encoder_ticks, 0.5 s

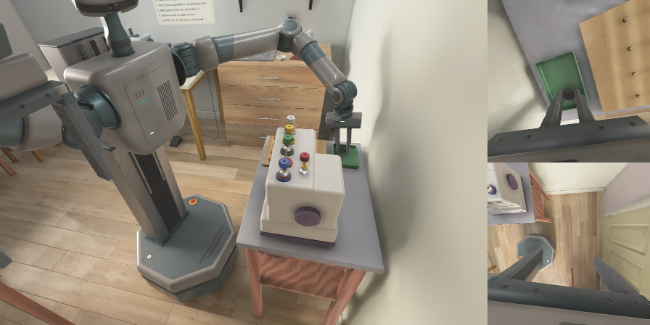R joints -2 123 30 107 -50 102 -149, 405 -446 472, 0 0 -100, 0 -100 0, 128. L joints 98 47 -123 85 -90 57 130, 701 397 29, 18 4 -98, -98 -3 -18, 28. Torso joints 624. Base. Camera 710 -507 693, -37 66 -66, 90 43 -7
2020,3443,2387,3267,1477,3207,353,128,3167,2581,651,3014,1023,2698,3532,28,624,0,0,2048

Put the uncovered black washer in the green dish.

2019,3443,2388,3266,1477,3207,353,128,3151,2577,651,3005,1017,2684,3533,23,624,0,0,2048
